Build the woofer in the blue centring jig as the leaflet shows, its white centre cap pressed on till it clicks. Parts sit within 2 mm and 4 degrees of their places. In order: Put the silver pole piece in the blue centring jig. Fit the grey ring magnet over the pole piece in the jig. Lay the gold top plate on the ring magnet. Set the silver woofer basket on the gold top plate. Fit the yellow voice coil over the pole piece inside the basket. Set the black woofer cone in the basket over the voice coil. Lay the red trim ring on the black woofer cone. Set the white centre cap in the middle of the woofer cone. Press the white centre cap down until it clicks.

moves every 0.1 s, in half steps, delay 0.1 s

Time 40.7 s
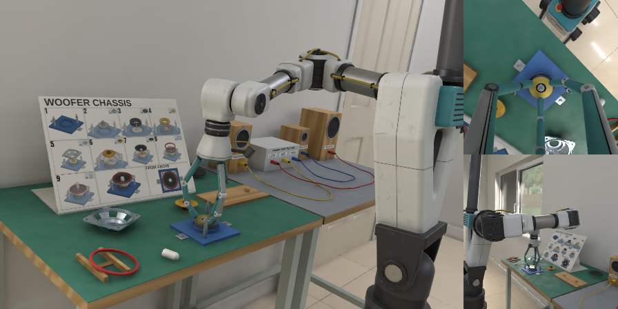C513 R498597496500600500448500414041t500475699i524514699m476513699e561504559

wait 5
Rt500505498i492495497m507496498
Rt500498500i499499499m501500500
Rt500490500i507504500m494504500
Rt500487501i510505501m491506501
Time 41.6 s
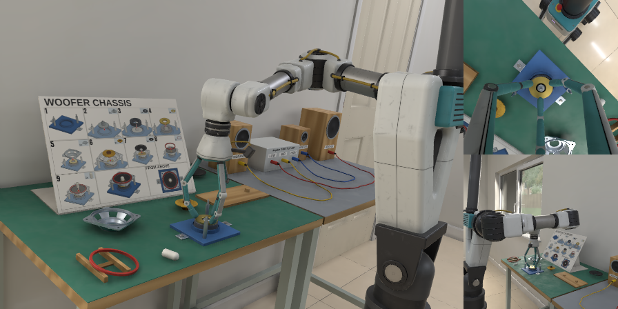C513 R498597496500600500448500414041t500474699i524514699m476513699e561504559

Ri509505501m491506501
hold
Rm499501500
hold
R499490496
R499478496
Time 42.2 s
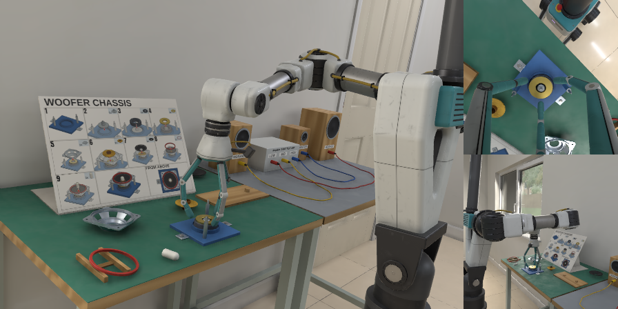C513 R498597496500600500448500414064t500462699i533519700m467519700e561504559

R495464496500502500500
R487454495500504500500
R467454493500508500500
R438464485500514500500
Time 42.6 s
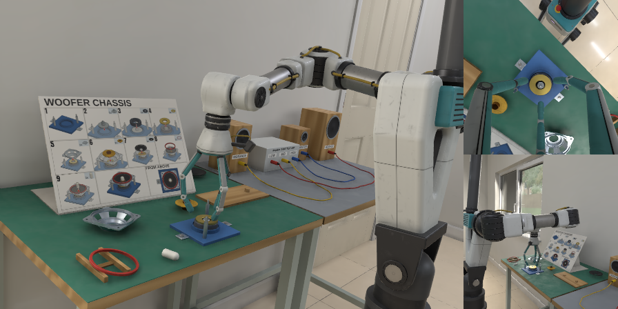C513 R497593496500600500448500415064t500462699i533519700m467519700e561502559

R410476479500520500500t500494500i505503500m495503500
R386482475500526500500t500489500i510506500m490505500
R374488473500528500500t500485500i514508500m486508500e425508419
R370492472502530501500t500484500i515509500m485508500e424508408
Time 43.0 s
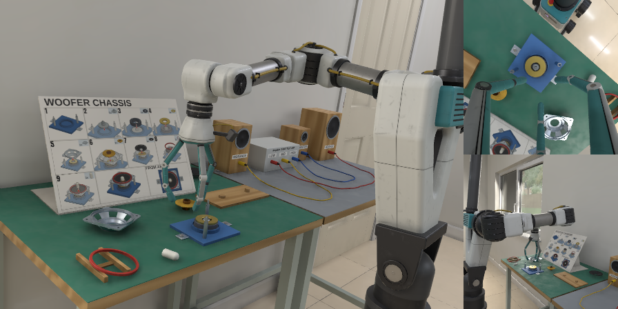C513 R484588493500600500439500421075t500456699i538522700m462522700e553501552

R368498471502530501500t500486500i512507500m488507500e427516400
R368502471501530503500e426522389
R373506475501528503500e431528383
R383508478501526503500
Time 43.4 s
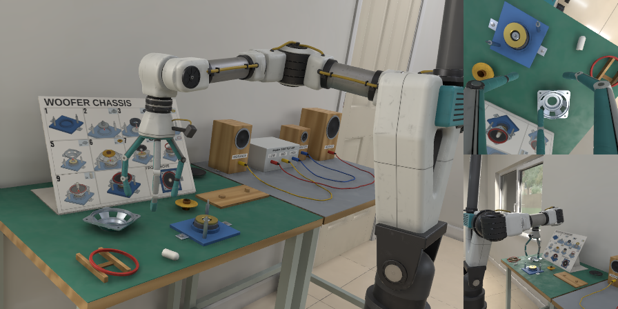C513 R462587489501600500426501433112t500437700i554531700m446531700e540503535

R409514481501522503500
R441522488501514503500
R470522494501508503500
R488514498
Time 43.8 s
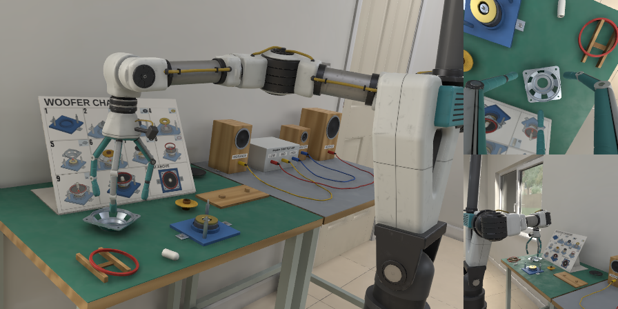C513 R445590486501600500418501443113t500437699i554531700m446531700e531508516

hold
hold
hold
R503510499
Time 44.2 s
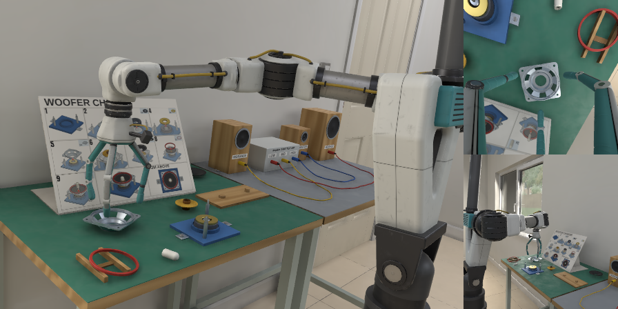C513 R443592485500600500417500444113t500437699i554531700m446531700e530510514

R503520497
R503530497
R503532499
R503524499
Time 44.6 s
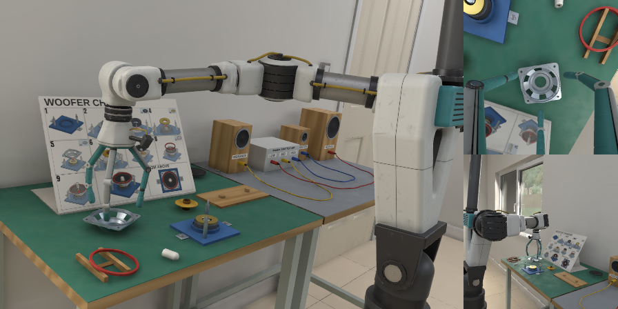C513 R443595485500600500417500444113t500437699i554531700m446531700e530512514

R503516499
hold
hold
hold
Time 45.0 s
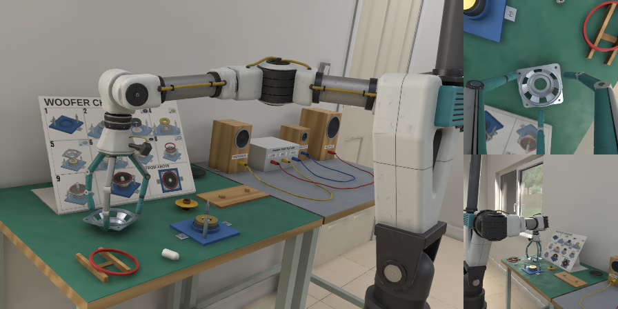C513 R443599485500600500417500444113t500437699i554531700m446531700e530514514

Rt500505500i496498500m504498500
hold
Rt500505500i496498500m504498500
Rt500505500i496498500m504498500
Rt500505500i496498500m504498500
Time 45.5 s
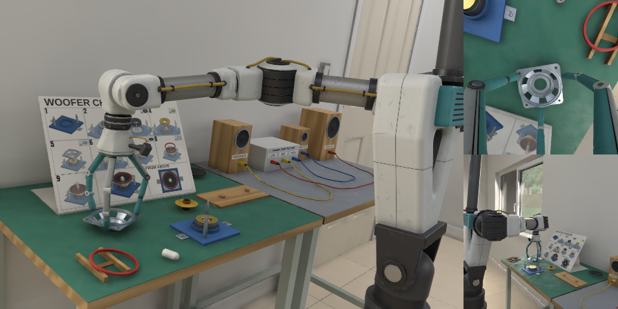C513 R443599485500600500417500444104t500442699i551529700m449529700e530514514

Rt500505500i496498500m504498500
Rt500501500i496498500m504497500
Ri496497500m504497500
Rt500499500i500499500m499500500
Rt500505500i495497500m505497500
Rt500509499i491495499m510495499
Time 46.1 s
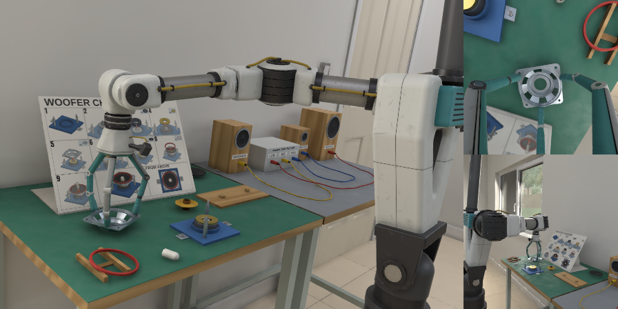C513 R443598485500600500417500444096t500445699i546526700m453527700e530514514

hold
Rt500509499i490494499m510494499
Rt500509500i489494499m511494499
Rt500510500i487493499m512493499
Rt500511500m513492499
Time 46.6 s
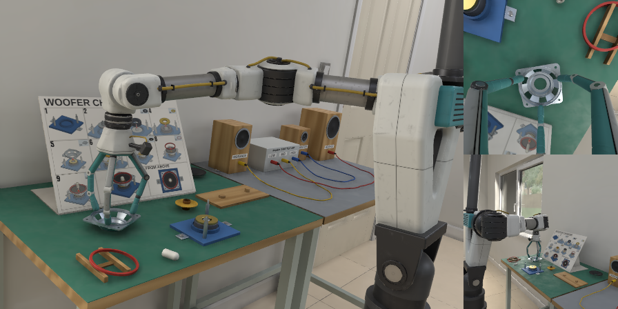C513 R443598485500600500417500444084t500452699i542524699m458525699e530514514

Rt500510499
hold
R503500499
R503486499500502500500
R504470499
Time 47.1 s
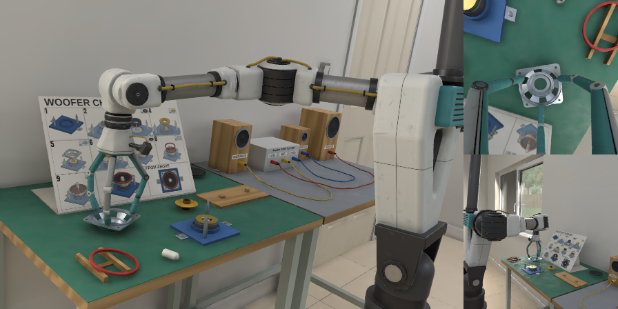C513 R443598485500600500417500444084t500452699i542525699m458525699e530514514

R518450502500508500500e508464524
R538438507500514500500
R567438513500520500500
R593444518500524500500
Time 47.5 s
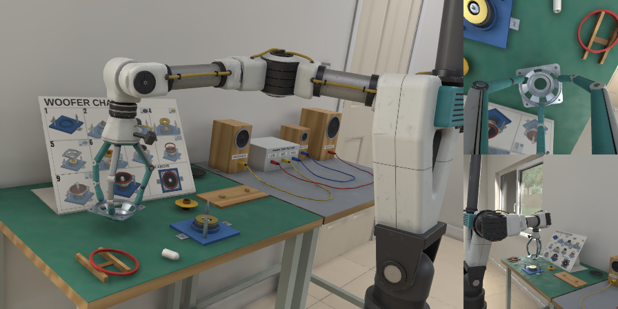C513 R448589486500600500413500450084t500452699i542525699m458525699e533506522

R614456521500526500500
R624464522500528500500e567454606
R627476523498528499500e571458599
R627484523499528497500
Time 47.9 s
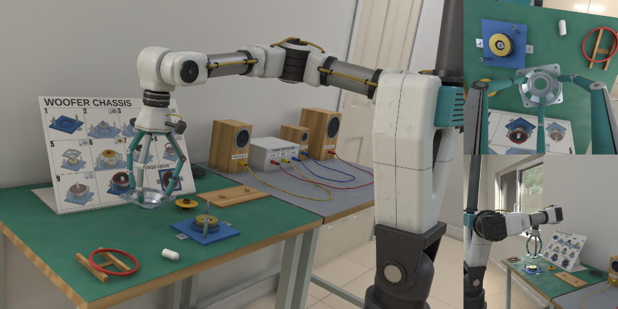C513 R465584490499600501407499462084t500452699i542525699m458525699e541500536

R628492522499528497500
R626498523501526498500
R614504519501524498500
R598508515499522497500
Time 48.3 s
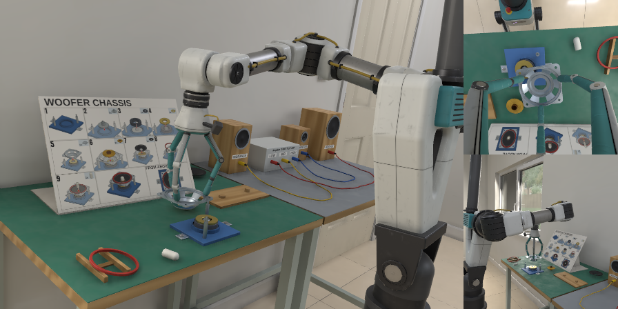C513 R486582494499600500403499478084t500452699i542525699m458525699e554494551

R569516509499516497500
R540522506499510497500
R519518500501504498500
hold
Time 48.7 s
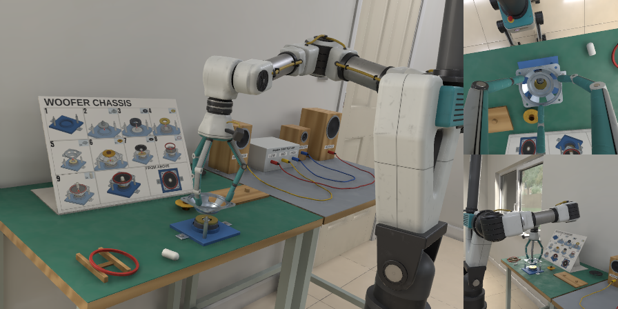C513 R497585496500600500401500487084t500452699i542525699m458525699e562495559

hold
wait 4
R499498497
hold
hold
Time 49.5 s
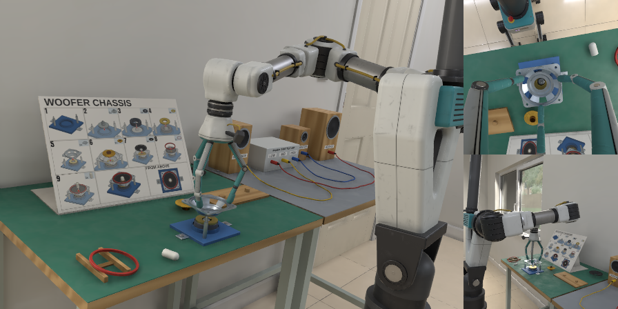C513 R498586496500600500401500487084t500452699i542525699m458525699e562495559

R499498496
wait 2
R499500496e502494501
R498504495
R498508495
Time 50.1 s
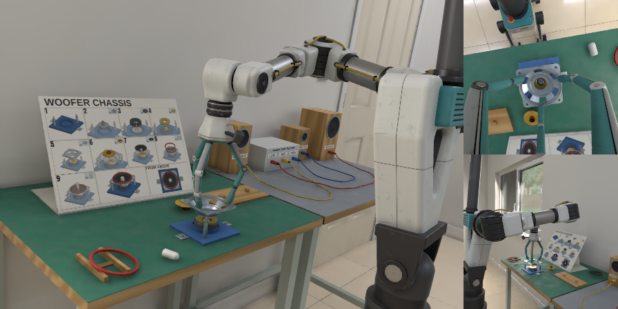C513 R498586496500600500401500487084t500452699i542525699m458525699e562495559

R498510495
R499512497
R501512498
R501512498
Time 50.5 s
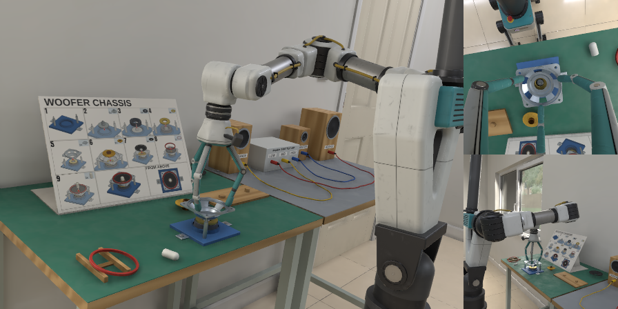C513 R497588496500600500401500487084t500452699i542525699m458525699e561495558

R501512496
R501508496
hold
R501498498
